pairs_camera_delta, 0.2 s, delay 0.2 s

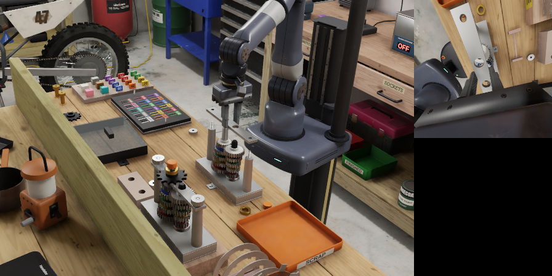R 71 -49 1613, -3 87 49, -86 23 -46, 29. Base. Camera 959, 3 -87 -49

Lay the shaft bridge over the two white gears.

position x=-1 y=+20 z=+11 rotation rx=-0.1 ry=+0.0 rz=+0.0 grip=-29 | base forward=+0 left=+0 turn_left=+0.0
